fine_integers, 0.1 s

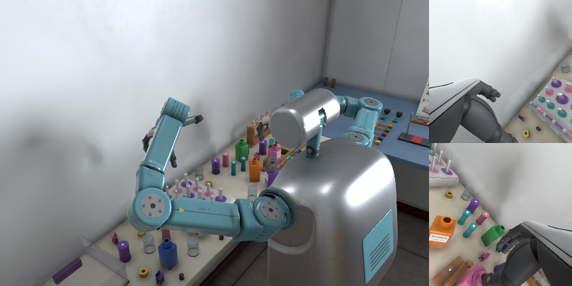R 513 -317 937, 0 0 -100, 96 28 0, 53, tips 15 12 125, 21 80 126, 4 80 125. L 492 267 1126, 0 0 -100, -100 0 0, 96, tips 15 12 123, 21 -106 124, 4 -106 125. Base. Camera -376 878 1784, 62 -60 -50, -71 -71 -2
51286,-31654,93725,18910,25081,-55,5321,1546,1152,12451,2070,7989,12576,393,7956,12527,49220,26703,112555,-22215,22204,-12,9600,1520,1200,12309,2117,-10566,12424,410,-10620,12530,0,0,0

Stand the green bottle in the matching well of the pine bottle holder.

54234,-30569,94125,15233,27465,-53,6482,1546,752,12451,2068,8628,12563,396,8560,12516,49260,26699,112542,-22218,22211,-8,9600,1520,1200,12309,2117,-10566,12424,410,-10620,12530,5,0,0
